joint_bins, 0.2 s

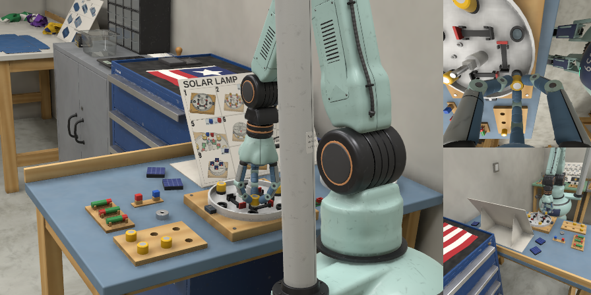R joints 6 6 141 3 24 -153, 273 -32 79, 0 0 -100, -80 59 1, 19, tips 0 -17 146, 15 8 146, -15 8 146. Torso joints 256. Base. Camera -664 842 655, 73 -60 -34, -62 -78 4

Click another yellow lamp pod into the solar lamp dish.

128 128 128 128 128 128 7 128 128 128 128 128 128 128 128 128 128 128 128 128
